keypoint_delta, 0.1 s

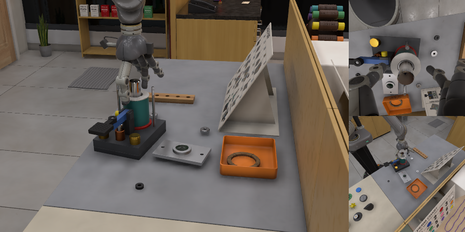R -126 470 1200, 1 100 2, 38 -2 93, 104, tips 0 -65 176, 30 123 159, 0 62 178, -30 123 158. Base. Camera 625, -1 42 91, 100 2 0

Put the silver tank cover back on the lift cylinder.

R499483500499499496502499505t500499500i500502498m500500500r500502498 B500500500
